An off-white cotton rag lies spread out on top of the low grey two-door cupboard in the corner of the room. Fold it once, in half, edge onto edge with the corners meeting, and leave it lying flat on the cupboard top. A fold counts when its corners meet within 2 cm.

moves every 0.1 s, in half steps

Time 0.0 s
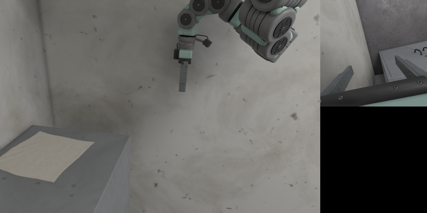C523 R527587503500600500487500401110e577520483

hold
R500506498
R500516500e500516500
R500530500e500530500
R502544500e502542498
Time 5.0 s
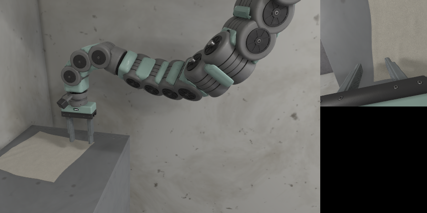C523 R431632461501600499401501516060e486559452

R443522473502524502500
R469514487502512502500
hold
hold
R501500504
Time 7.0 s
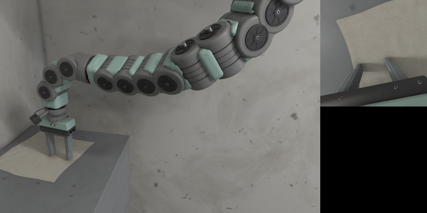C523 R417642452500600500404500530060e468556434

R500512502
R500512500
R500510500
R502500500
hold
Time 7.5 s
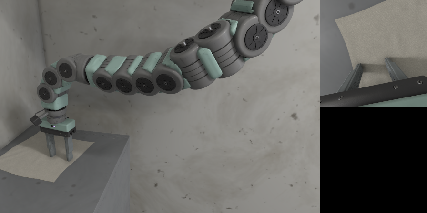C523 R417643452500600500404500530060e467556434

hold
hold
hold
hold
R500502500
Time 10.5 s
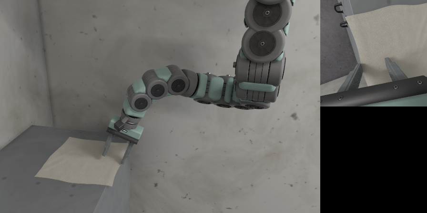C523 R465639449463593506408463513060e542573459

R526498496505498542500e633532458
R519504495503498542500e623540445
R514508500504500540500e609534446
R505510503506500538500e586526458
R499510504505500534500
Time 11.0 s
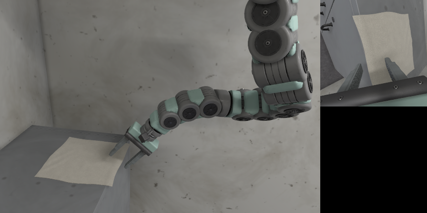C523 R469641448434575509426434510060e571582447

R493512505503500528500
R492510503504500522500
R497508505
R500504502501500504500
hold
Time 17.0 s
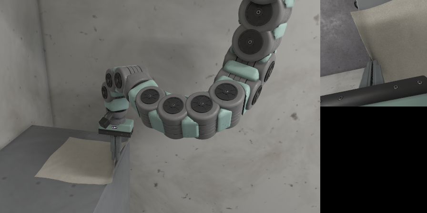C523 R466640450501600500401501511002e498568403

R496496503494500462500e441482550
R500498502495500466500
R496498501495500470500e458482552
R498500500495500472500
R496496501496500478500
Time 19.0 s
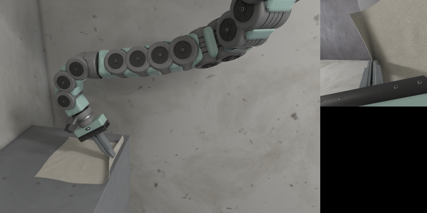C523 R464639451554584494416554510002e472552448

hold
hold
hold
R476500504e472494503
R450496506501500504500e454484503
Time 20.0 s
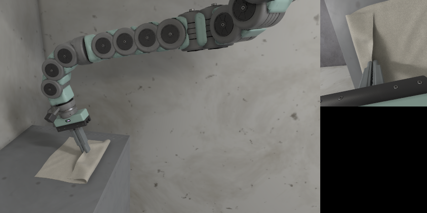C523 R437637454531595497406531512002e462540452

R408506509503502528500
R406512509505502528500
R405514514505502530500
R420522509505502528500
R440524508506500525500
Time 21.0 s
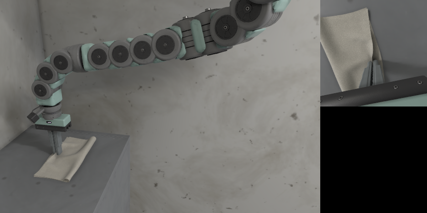C523 R412642457502600500401502515002e460547448

R500500500500500500526
hold
hold
hold
hold
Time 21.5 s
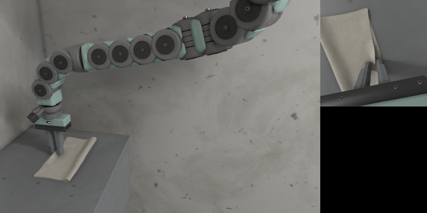C523 R412642457502600500401502515021e460547448

hold
hold
hold
R500496500
R498478500e507490505
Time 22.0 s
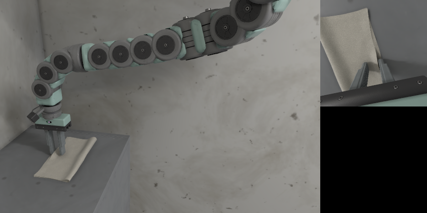C523 R412641457502600500401502515028e461547448

R498454500498500502500e517488505
R504430499499500504500e536492494
R513418494499498506500e543494481
R528416485501498508500e554494457
R538418482501500508500
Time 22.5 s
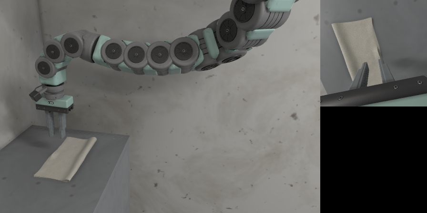C523 R415621455495600501401495514028e470545443

R539436479499502506500
R534454486501502506500
R534466486501500504500
R537472480500500502500
R544468483503500504500
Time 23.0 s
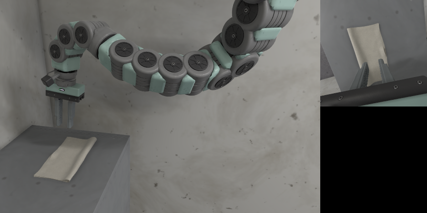C523 R424609451488599501402488515028e478544423

R553466475503500504500
R558468472503500504500
R557472475505498505500
R549478478503498504500
R528488487502500500500
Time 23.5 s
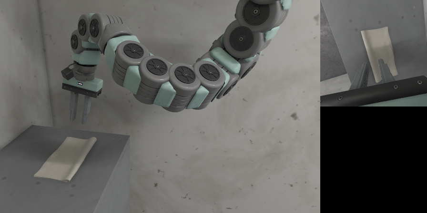C523 R438601445482598501403482515028e483541403

R508496497
hold
Re498512498
hold
hold
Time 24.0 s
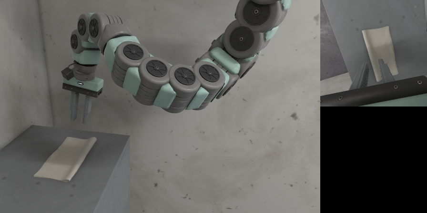C523 R438601445483599502403483515028e483541402

hold
hold
hold
hold
hold
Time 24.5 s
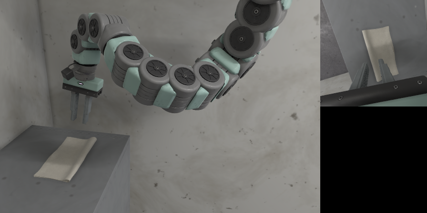C523 R438601445483599502403483515028e483541402

hold
hold
hold
hold
hold
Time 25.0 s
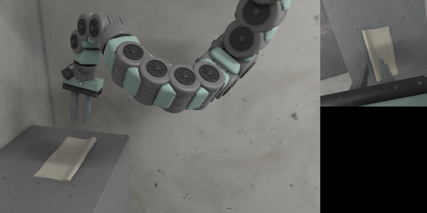C523 R438601445483599502403483515028e483541402

hold
hold
hold
hold
hold
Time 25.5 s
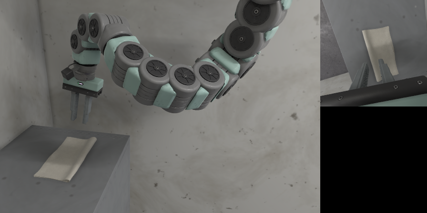C523 R438601445483599502403483515028e483541402

done
